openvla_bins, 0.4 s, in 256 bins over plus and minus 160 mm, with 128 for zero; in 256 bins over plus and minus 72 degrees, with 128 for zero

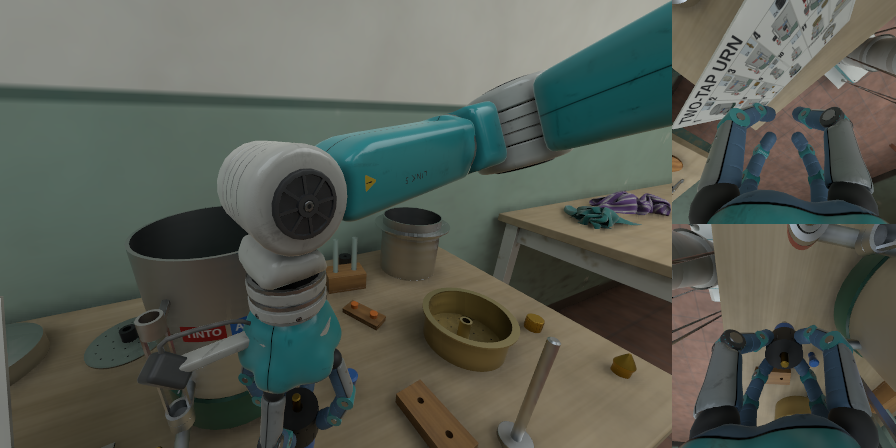R -37 180 244, 0 94 35, 23 -34 91, 35, tips 0 -24 123, 24 0 123, 0 25 123, -24 0 123. L -446 70 -10, 1 94 35, 91 -16 39, 30, tips 0 22 123, 22 0 123, 0 -22 123, -22 0 123. Base. Camera 394, 0 -93 -35

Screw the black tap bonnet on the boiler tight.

129 128 127 128 175 146 41 128 128 128 128 128 128 128 128 128 128 128 128 128 128 128 128 128 128 61 128 128 128 128 128 128 128 128 128 128 128 128 128 128 128
